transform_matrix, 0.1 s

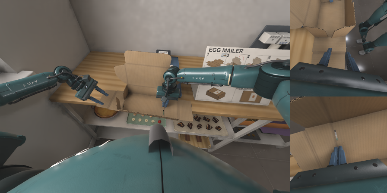R 469 -68 855, -6 1 -100, 7 100 1, 2. L 440 271 905, 3 -64 -77, -94 23 -23, 44. Base. Head 6 50. Camera 102 8 1355, 64 7 -76, 10 -99 0
right matrix: -0.996 0.068 -0.061 0.469 0.067 0.998 0.012 -0.068 0.062 0.008 -0.998 0.855; gripper: 0.002
left matrix: -0.326 -0.945 0.034 0.440 -0.731 0.229 -0.642 0.271 0.599 -0.234 -0.766 0.905; gripper: 0.044
base: 0.000 0.000 0.000
head: 0.103 0.874

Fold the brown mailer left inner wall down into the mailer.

right matrix: -0.991 0.059 -0.120 0.465 0.058 0.998 0.012 -0.071 0.121 0.005 -0.993 0.834; gripper: 0.000
left matrix: -0.185 -0.978 0.097 0.423 -0.673 0.054 -0.738 0.308 0.716 -0.202 -0.668 0.895; gripper: 0.084
